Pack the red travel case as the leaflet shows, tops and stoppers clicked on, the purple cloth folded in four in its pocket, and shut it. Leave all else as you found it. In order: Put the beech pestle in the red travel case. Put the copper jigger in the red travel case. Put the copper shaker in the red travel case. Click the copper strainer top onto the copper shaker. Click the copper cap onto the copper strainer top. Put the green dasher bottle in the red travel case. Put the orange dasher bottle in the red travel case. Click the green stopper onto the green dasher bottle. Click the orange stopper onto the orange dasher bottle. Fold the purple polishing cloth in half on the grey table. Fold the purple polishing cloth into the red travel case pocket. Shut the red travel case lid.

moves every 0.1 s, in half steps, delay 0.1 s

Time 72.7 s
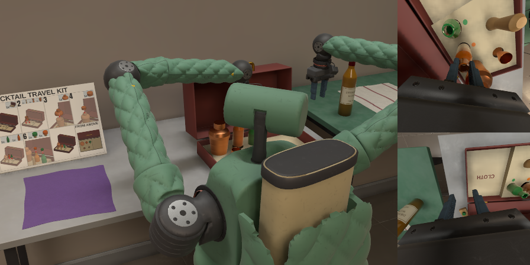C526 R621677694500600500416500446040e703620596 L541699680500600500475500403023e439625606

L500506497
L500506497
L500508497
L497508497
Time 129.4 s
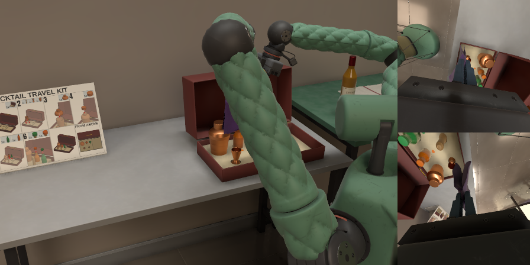C526 R556651641466593485539500408007e694627677 L532651631485599493461500592003e523570511

B460450500
B461452500
B464456500
B468460499
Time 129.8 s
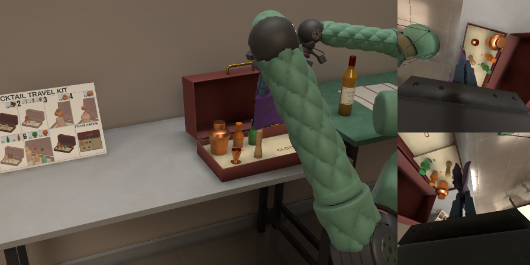C526 R582650648466593485539500408007e720627683 L558651637484599493461500592003e549570517

B470463499
B473466500
B476469500
B479473500
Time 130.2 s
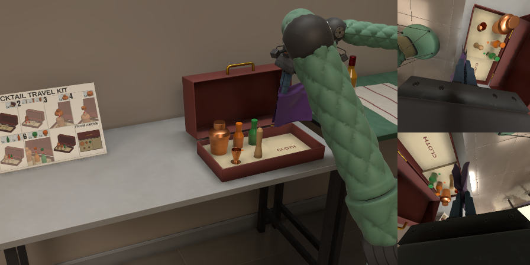C526 R602650653466593485539500408007e739627688 L578651642484599493461500592003e568570522

B482477500
B485482500
B488486500
B492490500
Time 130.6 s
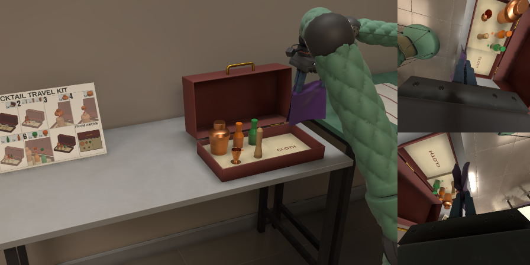C526 R614650656466593485539500408007e751627691 L590651646484599493461500592003e580570525

hold
hold
hold
hold
